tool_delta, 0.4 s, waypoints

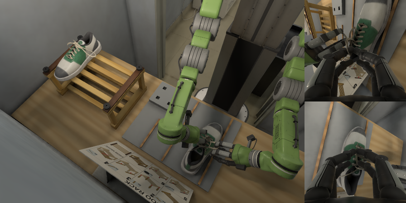R 157 886 326, 51 83 22, 85 -44 -30, 0, tips 18 -4 144, 18 10 144, -18 13 147, -18 -20 147. L 218 870 251, -65 68 35, 60 74 -32, 0, tips 18 2 143, 18 -9 144, -18 -12 146, -18 11 146. Base. Camera 1024, -4 87 49, 100 4 0

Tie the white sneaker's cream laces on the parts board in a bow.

R496498513t500509495i500487494m500500500r500500500 L500500500500500500500t500496498i500512495m500500500r500500500 B500500500
